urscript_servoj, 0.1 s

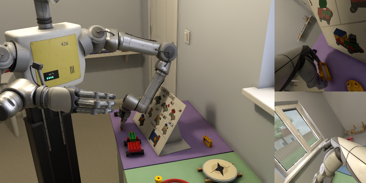R joints 34 48 -9 111 -112 41 -109, 636 -120 555, 22 94 -25, 97 -18 17, 104, tips 9 -10 133, 25 112 135, 7 113 135, -11 113 131. L joints 46 68 -122 115 -107 57 17, 78 376 38, -24 -25 -94, 78 -62 -3, 39, tips 12 -10 134, 16 -84 135, 7 -47 78, -11 -44 70. Torso joints 829. Base. Camera 1247 -518 879, -69 60 -40, 67 74 -4
servoj([0.5906, 0.8418, -0.1631, 1.9394, -1.9600, 0.7151, -1.9004]) # right
rq_move(0) # right
set_thumb([0.009, -0.010, 0.133]) # right
set_index([0.025, 0.112, 0.135]) # right
set_middle([0.007, 0.113, 0.135]) # right
set_ring([-0.011, 0.113, 0.131]) # right
servoj([0.8022, 1.1810, -2.1346, 2.0051, -1.8644, 0.9988, 0.2918]) # left
rq_move(158) # left
set_thumb([0.012, -0.010, 0.134]) # left
set_index([0.016, -0.084, 0.135]) # left
set_middle([0.007, -0.047, 0.078]) # left
set_ring([-0.011, -0.044, 0.070]) # left
set_torso([0.829])
set_base([0.000, 0.000, 0.0000])

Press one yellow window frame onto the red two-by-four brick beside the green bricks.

rq_move(197) # left
set_thumb([0.015, -0.051, 0.125]) # left
set_index([0.021, -0.045, 0.124]) # left
set_middle([0.007, -0.047, 0.076]) # left
set_ring([-0.011, -0.044, 0.067]) # left
set_base([0.000, 0.000, 0.0002])
